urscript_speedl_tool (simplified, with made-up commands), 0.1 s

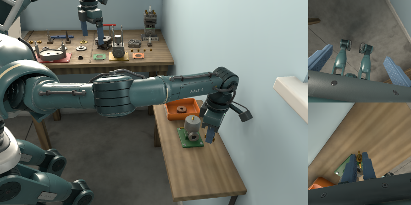R 199 544 571, 0 100 0, -45 0 -89, 13. L -245 403 1014, 0 100 0, 69 0 -72, 110. Base. Camera 622, 2 59 81, 100 -4 0

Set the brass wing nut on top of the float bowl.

right: speedl(in_tool([-0.126, -0.086, -0.120, -0.01, -0.03, -0.62]), a=5)
right: rq_move(255)
left: speedl(in_tool([0.000, 0.000, 0.000, 0.00, 0.00, 0.00]), a=5)
left: rq_move(0)
set_base([0.000, 0.000, 0.00])
